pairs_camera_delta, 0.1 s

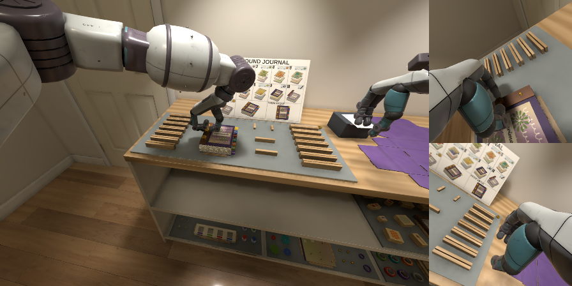R 449 -53 464, 0 79 61, 19 -60 78, 40, tips 22 28 153, 30 88 154, 6 88 154. L -31 -46 642, 5 80 60, 99 2 -10, 6, tips 24 -38 133, 27 -75 135, 8 -54 93. Base. Camera 413, 0 -79 -61

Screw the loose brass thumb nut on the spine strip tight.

R: position x=+0 y=+0 z=+0 grip=+1 thumb thumb_x=+0 thumb_y=+0 thumb_z=+0 index index_x=+0 index_y=+0 index_z=+0 middle middle_x=+0 middle_y=+0 middle_z=+0 | L: position x=+1 y=+0 z=+0 rotation rx=+0.0 ry=+0.6 rz=+0.5 grip=-6 thumb thumb_x=+1 thumb_y=-6 thumb_z=-2 index index_x=+1 index_y=+6 index_z=-3 middle middle_x=+0 middle_y=+1 middle_z=-4 | base forward=+0 left=+0 turn_left=+0.0
